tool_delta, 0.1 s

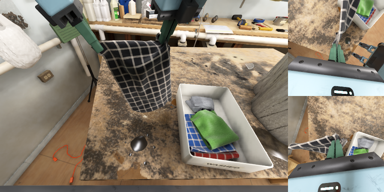R 61 120 349, -17 92 37, 91 0 41, 2. L -124 121 292, 35 93 13, 35 0 -94, 2. Base. Head 0 47. Camera 483, 0 73 68, 100 0 0

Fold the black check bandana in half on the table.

R491499493500498500498 L500512497500500500498 E500501
